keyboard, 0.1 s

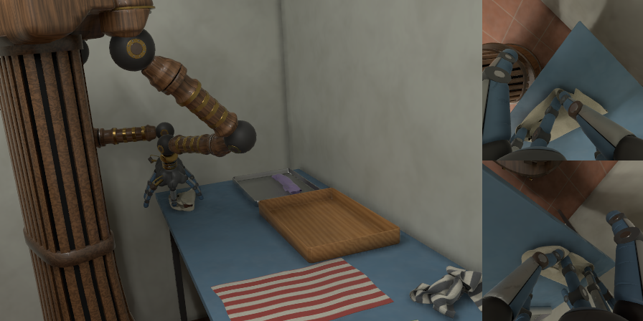R -342 686 1972, -7 94 34, -19 -34 92, 0, tips 0 -11 182, 116 0 177, 1 6 182, -116 0 177. L -367 696 2113, 0 100 0, -20 0 98, 0, tips 0 4 181, 116 0 177, 0 -14 183, -116 0 177. Base. Camera 725, -2 26 97, 100 8 0

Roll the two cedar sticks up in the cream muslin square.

R> d1 r1 w1 L> d1 r2 w1
